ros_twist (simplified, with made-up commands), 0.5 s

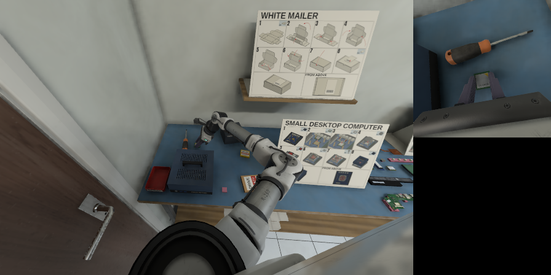R 796 -127 17, 18 50 -85, 94 -34 0, 29. Base. Head -16 45. Camera 248 -23 622, 68 -20 -71, -28 -96 0

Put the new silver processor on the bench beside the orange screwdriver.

twist: {linear: {x: 0.000, y: 0.000, z: 0.000}, angular: {x: 0.00, y: 0.00, z: 0.02}}
gripper: {position: 0.044}
cmd_vel: {linear: {x: 0.000, y: 0.000}, angular: {z: 0.000}}
head: {pan: 0.00, tilt: 0.00}
